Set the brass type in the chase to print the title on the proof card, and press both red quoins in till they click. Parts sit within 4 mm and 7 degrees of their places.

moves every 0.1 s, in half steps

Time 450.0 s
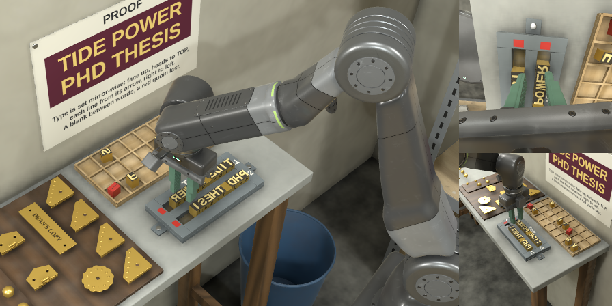C546 R498779489500600501415500553027e563662453

R413494563503426500500
R405498571503418500500
R402498572503414500500
R402500572504414501500
R409504565503420502500
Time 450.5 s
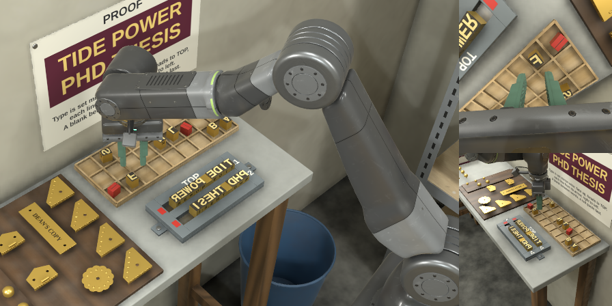C546 R472779507500600504402500480027e545675462

R420508557503430502500
R442506541503448502500
R464504525503466502500
R484500511502484501500
R495498504
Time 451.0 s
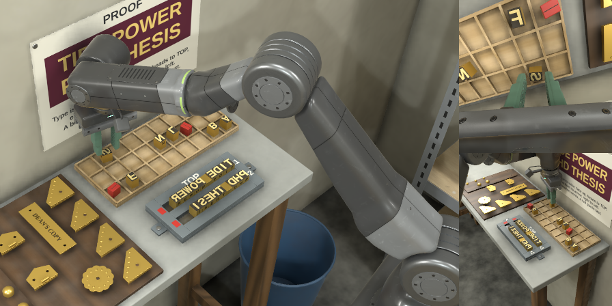C546 R461780515498600505415500448027e535686468

hold
hold
R503512500
R501524498
R501524498500502500500
R503516500
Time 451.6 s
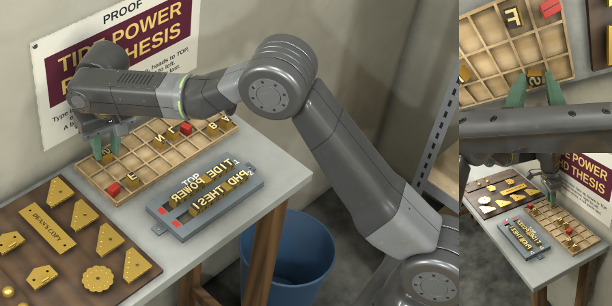C546 R460784515498600505414500448027e534688468

R503506500
hold
hold
R503498500499500502473
hold
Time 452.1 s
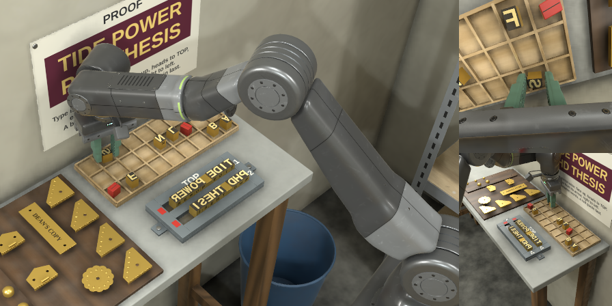C546 R460785515497600504414500449027e534688468

R503498500500500500500
hold
hold
hold
R503486500
R503466500
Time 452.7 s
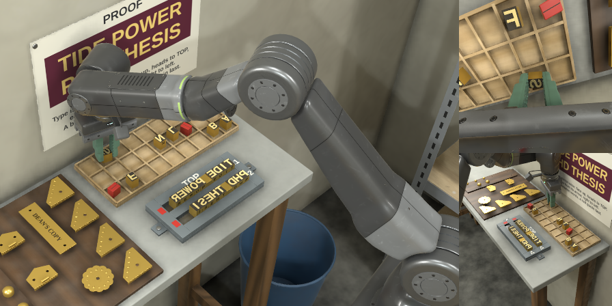C546 R461784515498600504414500449020e534687468

R506456495500506500500
R519464484500516500500
R538476469500532500500
R559482451500552500500
R578488436500568500500
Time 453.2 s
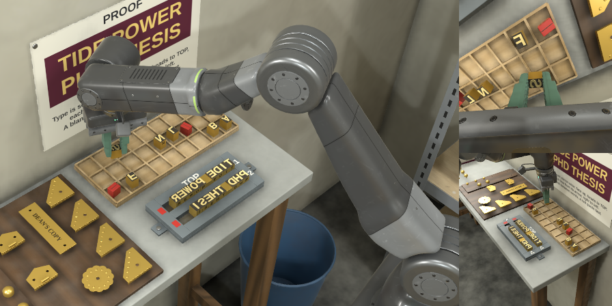C546 R468777509498600505405500470020e541679464

R589494427500578500500
R595498423500584500500
R596498422500586500500
R592500424498582499500
R585506429498574499500
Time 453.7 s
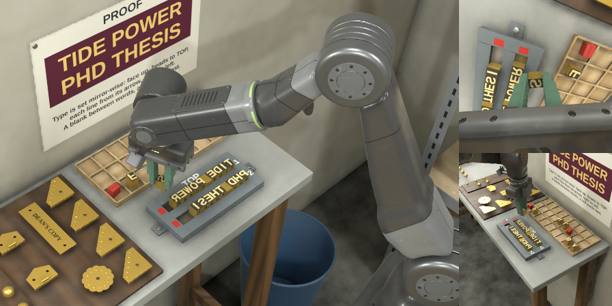C546 R492776489502600505410499543020e559664452

R567510443500562500500
R547508460500544500500
R528506479498524499500
R512502491498510499500
R503498500500502500500
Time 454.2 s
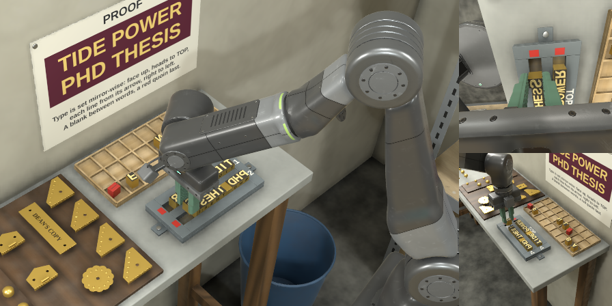C546 R503778479504600504430500571020e566661448

hold
R502498501
R502508501
R502520501
R502528501
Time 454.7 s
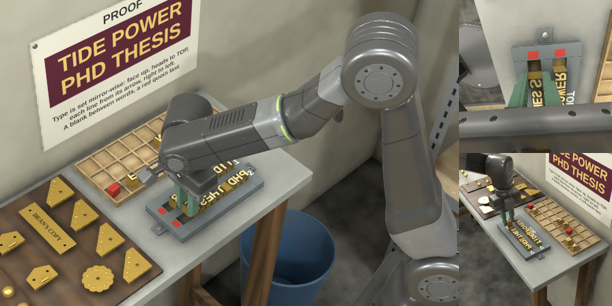C546 R503781480504600504430500571020e564661449

R502526501
R504518501
R505512504
R506506505
R503500502
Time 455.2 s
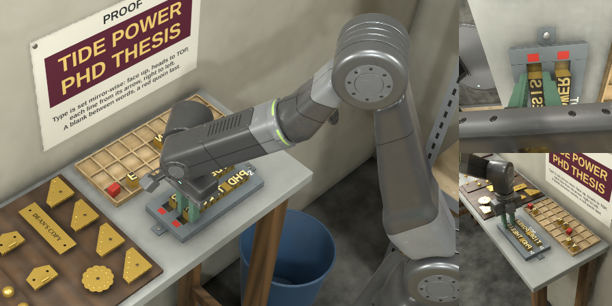C546 R503785480504600503430500571020e562663450

hold
hold
R503498502500500500510
R503498502500500500508
hold
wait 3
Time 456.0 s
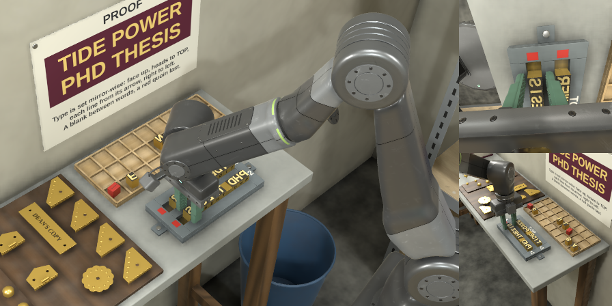C546 R503785480504600503430500571030e562663450

R501490498
R501474498
R501468508
R499476524500498500500
R497486550499494502500
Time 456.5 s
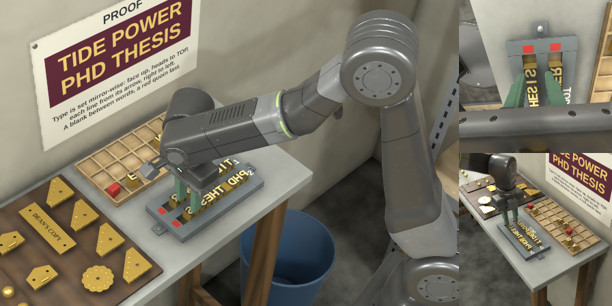C546 R503780484504600503429500570028e564661450

R496488579499490502500
R495490604499486502500
R494494618499484502500
R494498625498484503500
R493500627498484503500
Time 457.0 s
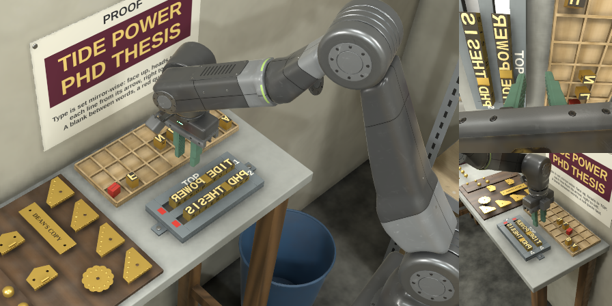C546 R501778513501600501420500560028e560666463

R494502622499484502500
R494506612499486502500
R496508589499490502500
R497506560500492503500
R499502532
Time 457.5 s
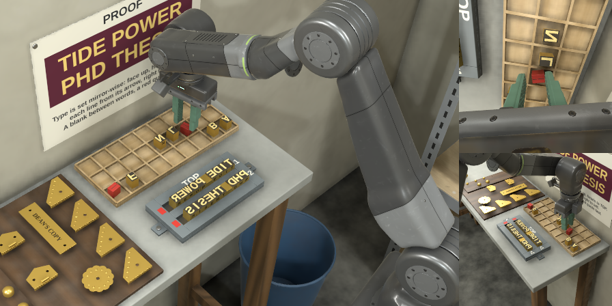C546 R499780537500600500414500551028e555674478

R500500513
R502500501501500498500
hold
hold
R501512498500498500500
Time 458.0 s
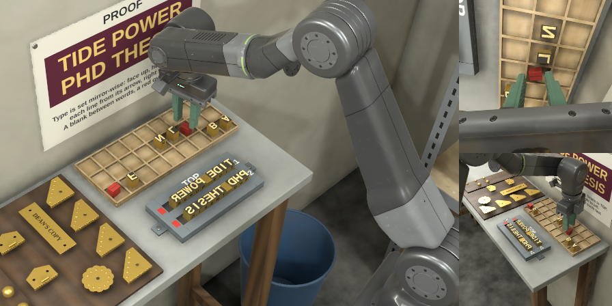C546 R499780538500600500414500551028e554675479

R500522500500496500500
R500524500
R501516498
R501508498
R501502498
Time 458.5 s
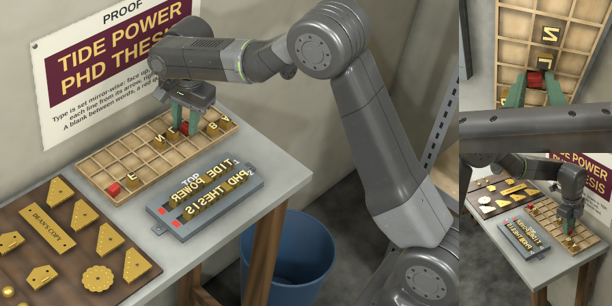C546 R499785538500600500413500550028e552677481

hold
hold
R501498498500500500472
hold
hold
hold
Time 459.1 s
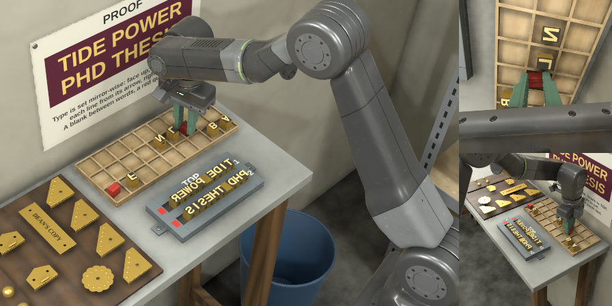C546 R499785538500600500413500550020e552677481

R501494498
R501476498
R501458496
R499460484500502500500
R498472466500504500500
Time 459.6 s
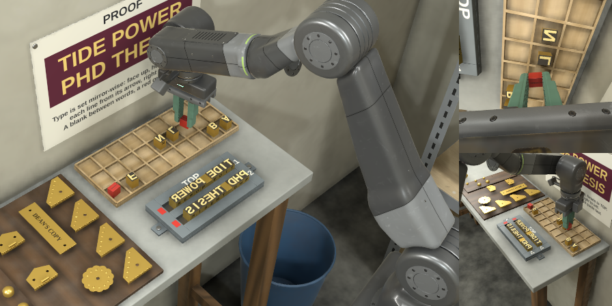C546 R499778536500600500414500551020e555674478

R494482438500508500500
R490484413500512500500
R488490392500516500500
R487496383499518502500
R488498379499518502500
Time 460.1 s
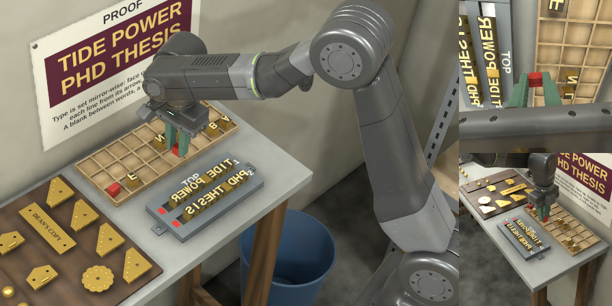C546 R496776510500600500421500562020e558667465

R487500380500516500500
R486504388500516500500
R488508402497514500500
R494510428497510500500
R496508455500506500500
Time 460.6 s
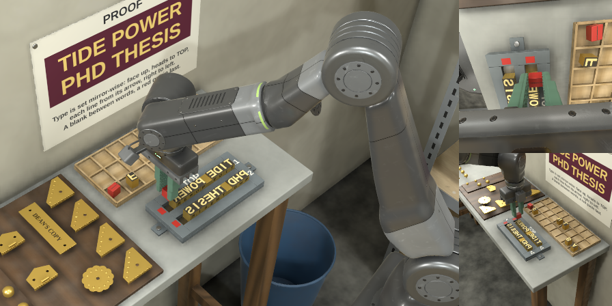C546 R492778485500600500429500571020e559664453

R501504478
hold
R502496501499500502500
hold
R503500500
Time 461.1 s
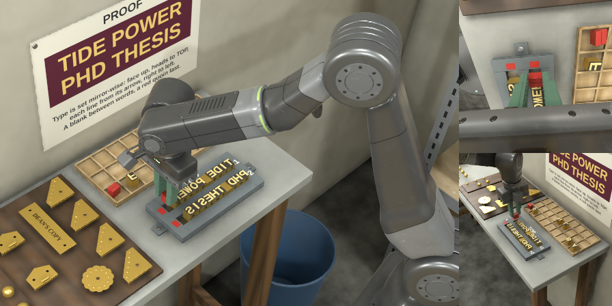C546 R492778484500600500430500571020e559664452

R503510500
R502520501
R503518502
R506512502
R506512502
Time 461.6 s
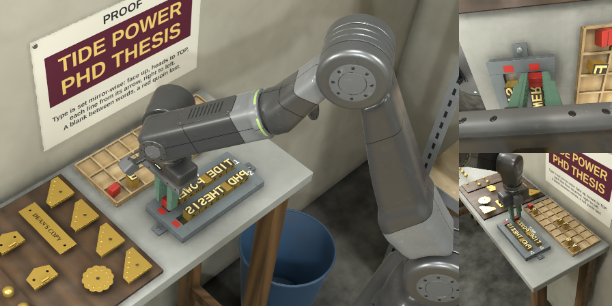C546 R493783484500600500430500571020e557665452

R504516501
R503512500
hold
hold
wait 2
R502506501
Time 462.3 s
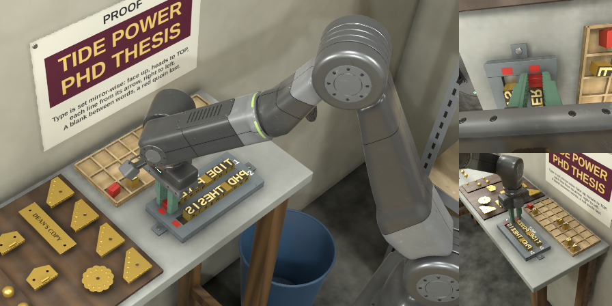C546 R493785484500600500430500571020e556666453

R502516501
R502520501
R502524501
R502524501
hold
R502518501
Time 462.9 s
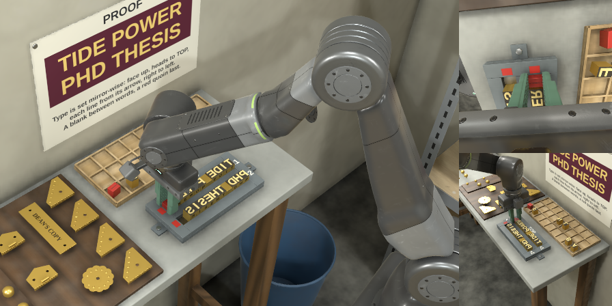C546 R493785484499600500430499571020e555666453

R502512501
R502508501
R502504501
hold
hold
R502498501
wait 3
R503498500
hold
